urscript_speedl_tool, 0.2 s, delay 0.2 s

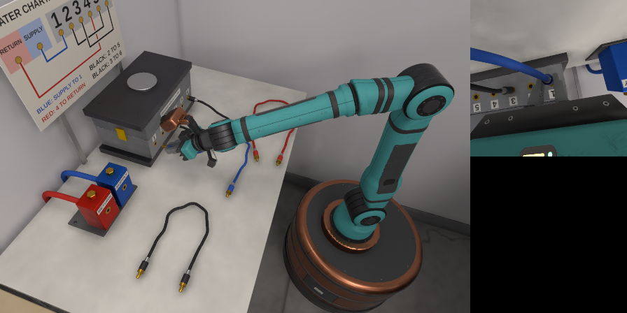R -171 750 670, -79 57 25, -30 0 -95, 18. Camera 821, 5 76 65, 100 -6 0

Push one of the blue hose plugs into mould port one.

speedl(in_tool([0.000, 0.000, 0.000, 0.00, 0.00, 0.00]), a=5)
rq_move(255)
